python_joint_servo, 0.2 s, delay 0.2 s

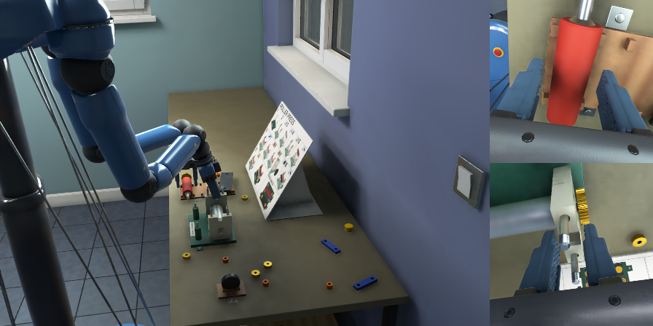R joints -40 13 88 -13 -93 57, 470 44 102, 25 -8 -97, 32 95 0, 28. L joints 9 3 92 0 -94 -118, 448 277 43, 0 1 -100, 95 -32 0, 57. Torso joints 756. Base. Camera -76 -1279 868, 41 81 -42, 89 -46 -3
right.servo_j([-0.693, 0.224, 1.535, -0.224, -1.619, 0.993])
right.gripper.move(0.028)
left.servo_j([0.161, 0.044, 1.603, -0.007, -1.646, -2.057])
left.gripper.move(0.057)
torso.move(0.756)
base.move(0.000, 0.000, 0.000)

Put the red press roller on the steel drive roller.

right.servo_j([-0.628, 0.208, 1.725, -0.223, -1.754, 0.877])
right.gripper.move(0.039)
left.servo_j([0.159, 0.044, 1.604, -0.008, -1.647, -2.055])
